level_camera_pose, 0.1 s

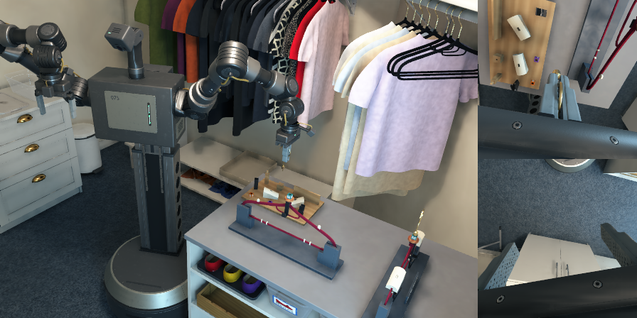R -630 650 1394, 0 100 0, 99 0 -17, 110. L 218 804 1394, 0 100 0, -57 0 -82, 2. Base. Camera 1111, 2 51 86, 100 -4 0
R342663598500600500599500483110 L555701599500600500443500418002 B500500500

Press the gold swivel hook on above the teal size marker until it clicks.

R343663599 L555693585500600500443500418000
